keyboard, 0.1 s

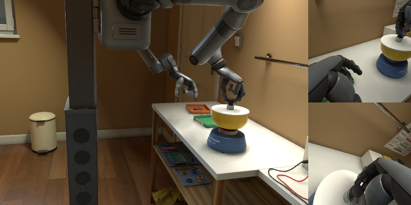R 332 269 1130, 1 100 0, 94 -1 -33, 24, tips 17 25 123, 25 67 125, 6 65 124, -14 43 56. L 171 320 1355, -3 84 -54, -100 -7 -5, 53, tips 17 1 124, 28 -93 125, 6 -44 75, -13 -40 67. Base. Camera 1248, 1 25 97, 100 -3 0

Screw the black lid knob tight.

R> q1 thumb -1 -4 1 index 0 3 1 middle 0 2 1
